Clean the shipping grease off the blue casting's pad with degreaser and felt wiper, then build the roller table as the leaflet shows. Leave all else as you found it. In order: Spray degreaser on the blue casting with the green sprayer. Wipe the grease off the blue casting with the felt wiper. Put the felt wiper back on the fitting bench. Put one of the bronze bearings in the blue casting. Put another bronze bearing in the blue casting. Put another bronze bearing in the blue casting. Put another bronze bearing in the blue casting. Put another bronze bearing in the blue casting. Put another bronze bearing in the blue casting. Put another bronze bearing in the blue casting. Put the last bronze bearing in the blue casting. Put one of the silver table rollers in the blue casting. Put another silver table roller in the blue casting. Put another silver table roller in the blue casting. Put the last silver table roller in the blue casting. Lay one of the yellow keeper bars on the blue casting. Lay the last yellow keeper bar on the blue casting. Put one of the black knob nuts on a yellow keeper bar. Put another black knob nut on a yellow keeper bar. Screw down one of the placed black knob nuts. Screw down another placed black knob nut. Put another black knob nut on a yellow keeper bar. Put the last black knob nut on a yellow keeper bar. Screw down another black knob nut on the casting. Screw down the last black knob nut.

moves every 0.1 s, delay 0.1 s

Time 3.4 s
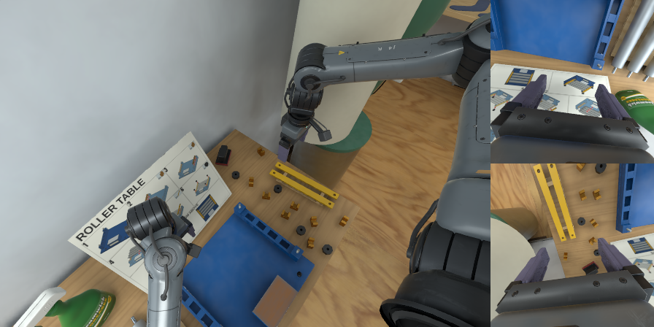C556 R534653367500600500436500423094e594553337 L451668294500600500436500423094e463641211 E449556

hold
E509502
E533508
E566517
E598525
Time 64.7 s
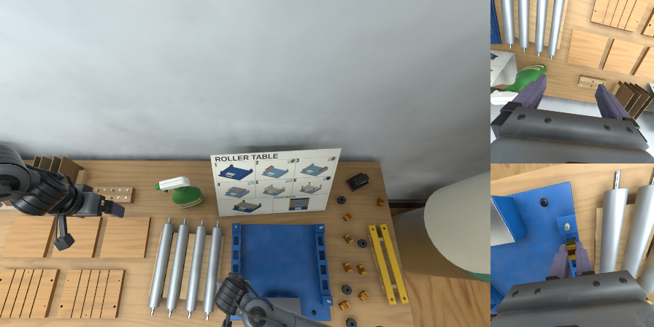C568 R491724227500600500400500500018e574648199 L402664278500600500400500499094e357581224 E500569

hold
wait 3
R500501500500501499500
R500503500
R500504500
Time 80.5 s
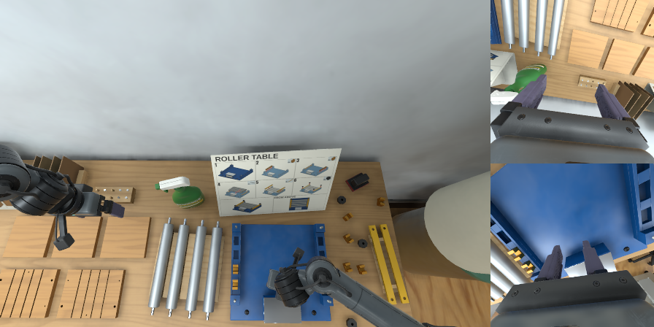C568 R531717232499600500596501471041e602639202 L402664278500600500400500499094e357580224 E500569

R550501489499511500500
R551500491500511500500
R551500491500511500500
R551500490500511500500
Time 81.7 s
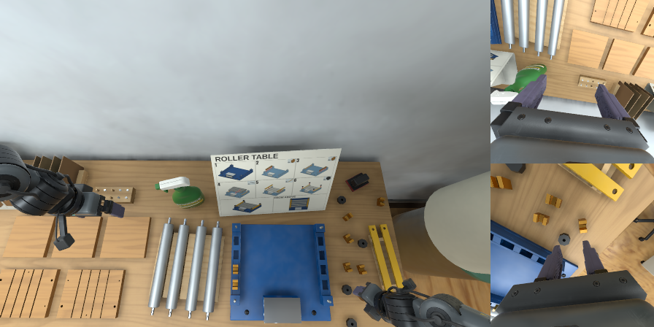C568 R599719220500600500568500427041e643588201 L402664278500600500400500499094e357581224 E500569

R519519496
R506517498
R499510500
R499503500
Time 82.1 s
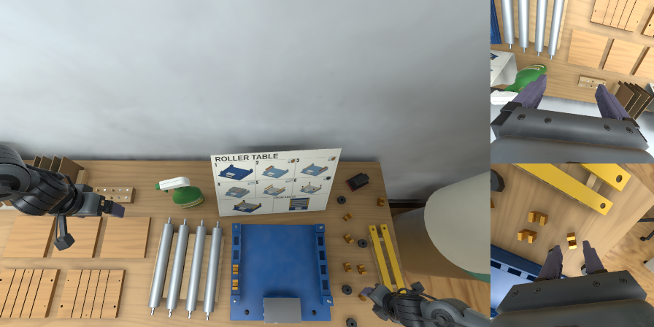C568 R603726219499600500567500426041e642591199 L402664278500600500400500499094e357581224 E500569

hold
hold
hold
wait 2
R500504500
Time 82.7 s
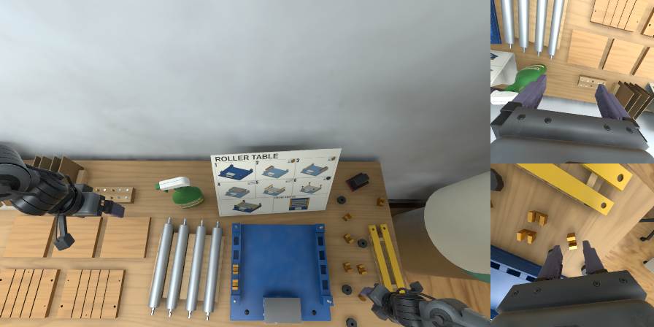C568 R603726219500600500567500426041e642591199 L402664278500600500400500499094e357581224 E500569

R500509500
R499516499501501500500
R499520500
R499517500
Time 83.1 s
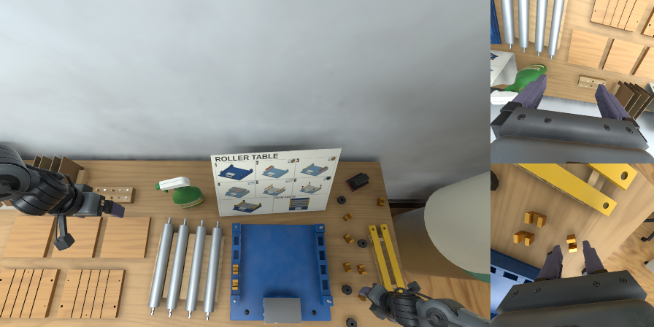C568 R603731218500600500566501425041e639597197 L402664278500600500400500499094e357581224 E500569

R500511501500500500468
R501506500
hold
R500501500
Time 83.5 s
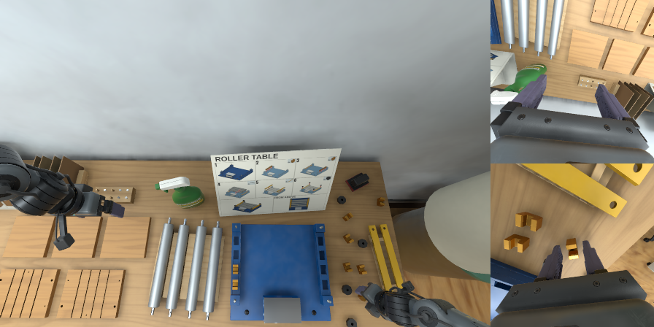C568 R603735219500600500566501425041e638600196 L402664278500600500400500499094e357581224 E500569

hold
hold
hold
hold
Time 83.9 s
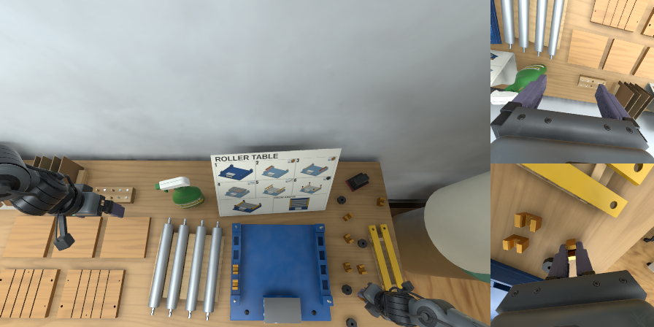C568 R603735219500600500566501425018e638600196 L402664278500600500400500499094e357581224 E500569

hold
R500492500
R499483500
R490474504
R478470507500499500500
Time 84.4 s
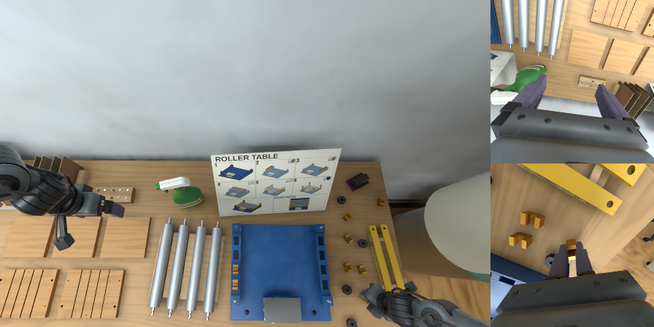C568 R601729219500600501566501425018e640595198 L402664278500600500400500499094e357581224 E500569

R466478510500494500500
R459489512500488500500
R452495514500487500500
R450496515500488500500
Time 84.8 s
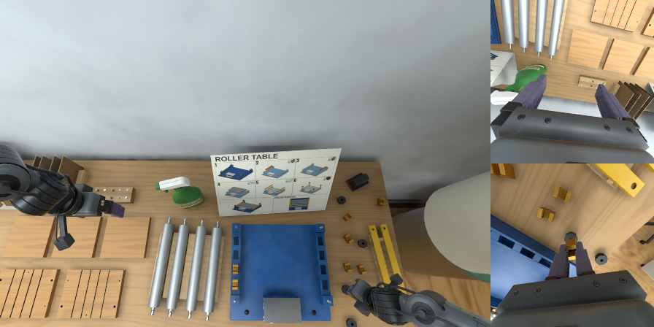C568 R584722224500600501576501435018e638600198 L402664278500600500400500499094e357581224 E500569

R450496515500489500500
R450496515500489501500
R450497515500489500500
R450497516500490500500
